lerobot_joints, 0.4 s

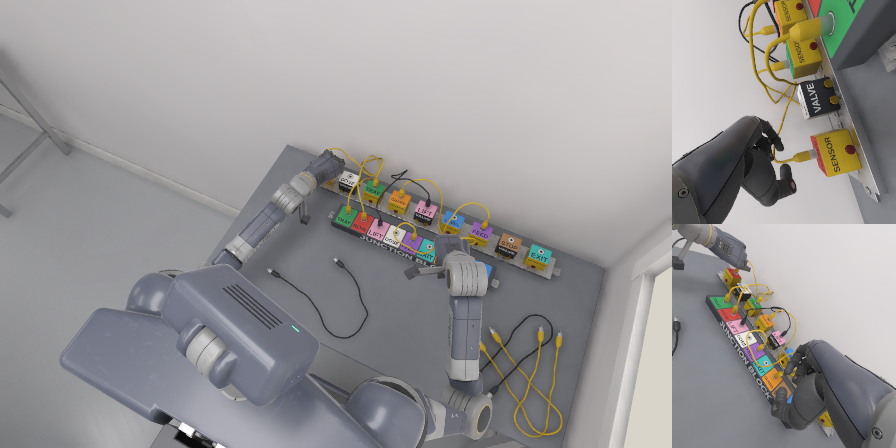R joints 44 43 -48 109 41 -92 0, 504 -187 194, 7 0 -100, 90 43 6, 10, tips 17 29 106, 17 65 108, 6 43 75, -10 40 66, -22 39 60. L joints 34 35 -50 71 8 -20 -50, 718 240 112, 78 48 -41, -57 81 -13, 11, tips 16 -29 106, 18 -64 107, 7 -44 66, -10 -42 58, -22 -40 52. Torso joints 640. Base. Camera -14 -200 1236, 42 24 -87, 45 -89 -3
{"right_j1.pos": 44.4, "right_j2.pos": 42.9, "right_j3.pos": -47.6, "right_j4.pos": 109.4, "right_j5.pos": 41.1, "right_j6.pos": -91.9, "right_j7.pos": -0.1, "right_grip.pos": 11, "right_thumb_x.pos": 17.4, "right_thumb_y.pos": 29.2, "right_thumb_z.pos": 106.3, "right_index_x.pos": 17.4, "right_index_y.pos": 65.2, "right_index_z.pos": 107.8, "right_middle_x.pos": 6.3, "right_middle_y.pos": 43.4, "right_middle_z.pos": 74.5, "right_ring_x.pos": -10.0, "right_ring_y.pos": 40.4, "right_ring_z.pos": 66.1, "right_little_x.pos": -21.6, "right_little_y.pos": 38.9, "right_little_z.pos": 59.8, "left_j1.pos": 33.9, "left_j2.pos": 35.1, "left_j3.pos": -50.3, "left_j4.pos": 70.6, "left_j5.pos": 8.3, "left_j6.pos": -19.7, "left_j7.pos": -50.3, "left_grip.pos": 11, "left_thumb_x.pos": 16.2, "left_thumb_y.pos": -28.5, "left_thumb_z.pos": 105.6, "left_index_x.pos": 17.6, "left_index_y.pos": -64.2, "left_index_z.pos": 107.2, "left_middle_x.pos": 6.8, "left_middle_y.pos": -44.2, "left_middle_z.pos": 65.8, "left_ring_x.pos": -10.2, "left_ring_y.pos": -42.1, "left_ring_z.pos": 58.4, "left_little_x.pos": -21.9, "left_little_y.pos": -40.4, "left_little_z.pos": 52.2, "t1.pos": 640.4, "forward.pos": 0.0, "left.pos": 0.0, "turn_left.pos": 0.0}

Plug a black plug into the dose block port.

{"right_j1.pos": 33.0, "right_j2.pos": 34.6, "right_j3.pos": -49.6, "right_j4.pos": 112.0, "right_j5.pos": 28.1, "right_j6.pos": -90.1, "right_j7.pos": 24.3, "right_grip.pos": 10, "right_thumb_x.pos": 17.3, "right_thumb_y.pos": 29.1, "right_thumb_z.pos": 106.8, "right_index_x.pos": 17.2, "right_index_y.pos": 65.3, "right_index_z.pos": 107.9, "right_middle_x.pos": 6.3, "right_middle_y.pos": 43.4, "right_middle_z.pos": 74.7, "right_ring_x.pos": -10.0, "right_ring_y.pos": 40.6, "right_ring_z.pos": 65.9, "right_little_x.pos": -21.4, "right_little_y.pos": 38.9, "right_little_z.pos": 59.8, "left_j1.pos": 35.9, "left_j2.pos": 30.7, "left_j3.pos": -49.5, "left_j4.pos": 89.9, "left_j5.pos": 5.5, "left_j6.pos": -36.4, "left_j7.pos": -49.7, "left_grip.pos": 11, "left_thumb_x.pos": 16.7, "left_thumb_y.pos": -28.6, "left_thumb_z.pos": 106.1, "left_index_x.pos": 17.7, "left_index_y.pos": -65.1, "left_index_z.pos": 107.0, "left_middle_x.pos": 5.8, "left_middle_y.pos": -43.2, "left_middle_z.pos": 73.0, "left_ring_x.pos": -10.2, "left_ring_y.pos": -40.1, "left_ring_z.pos": 66.0, "left_little_x.pos": -21.7, "left_little_y.pos": -40.7, "left_little_z.pos": 57.7, "t1.pos": 640.3, "forward.pos": -0.3, "left.pos": 0.0, "turn_left.pos": 0.0}
